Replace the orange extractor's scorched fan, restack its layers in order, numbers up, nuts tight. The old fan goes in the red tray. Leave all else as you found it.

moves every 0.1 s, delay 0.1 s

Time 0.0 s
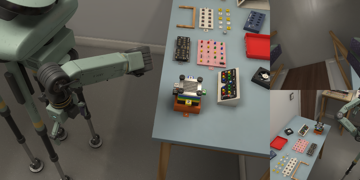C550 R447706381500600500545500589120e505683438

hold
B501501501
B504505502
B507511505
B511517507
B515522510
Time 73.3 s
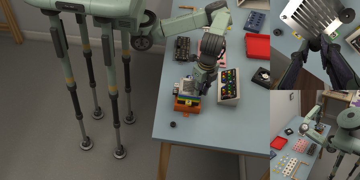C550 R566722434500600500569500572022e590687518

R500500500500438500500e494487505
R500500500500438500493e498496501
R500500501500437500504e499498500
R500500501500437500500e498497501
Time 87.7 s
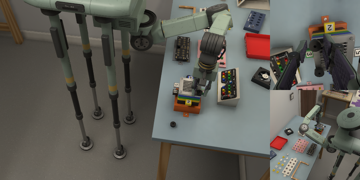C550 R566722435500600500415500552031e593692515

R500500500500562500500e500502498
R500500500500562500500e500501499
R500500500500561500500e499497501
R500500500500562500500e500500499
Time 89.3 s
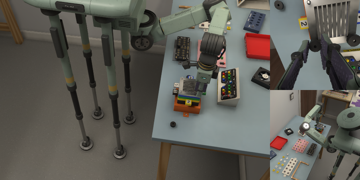C550 R566722434500600500509500600022e589684519

R500499501500437500500e499499501
R500499501500437500500e501502500
R500499500500438500500e501501500
R500499500500438500500e500499500
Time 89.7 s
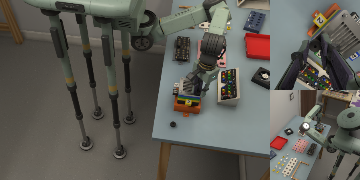C550 R566722434500600500428500569022e589684519

R500499500500438499500e500501500
R499499500500438499500e498497502
R499499500500437500500e498497502
R499499500499438500500e500499501
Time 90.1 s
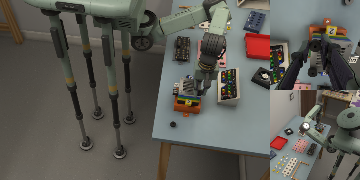C550 R566722434500600500401500487022e588683519

R499499500500438499500e500500501
R499499500500438500500e499498500
R500499500500438500500e501501500
R500499500500438500500e501501499
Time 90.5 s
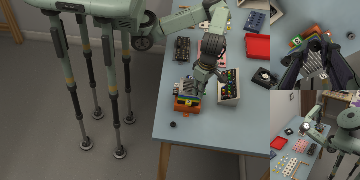C550 R566722435500600500448500414022e588683519

R500499500500437500500e499499500
R500499500500438500500e500500500
R500499500500438499500e501501499
R500499500500438500500e498496501
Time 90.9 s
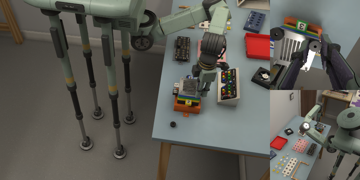C550 R566721435500600500535500406022e589683519

R500498500500441500500
R500498500500464500500
R500499500500485500500e497495502
R500500500
